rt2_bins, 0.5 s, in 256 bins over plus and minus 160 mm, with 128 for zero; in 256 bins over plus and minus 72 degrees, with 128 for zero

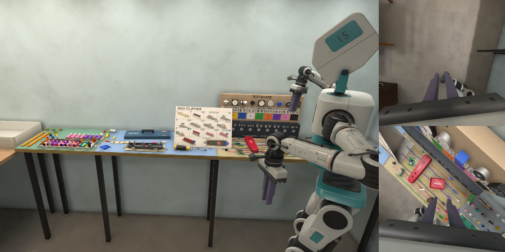R 306 -375 264, 11 10 -99, -43 -89 -14, 31. L 230 449 100, 0 0 -100, 71 -71 0, 18. Base. Camera 84 1298 712, 49 -80 -35, -85 -53 2

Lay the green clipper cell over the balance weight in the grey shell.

0 86 59 55 136 127 105 193 128 128 128 128 128 128 219 128 128 128
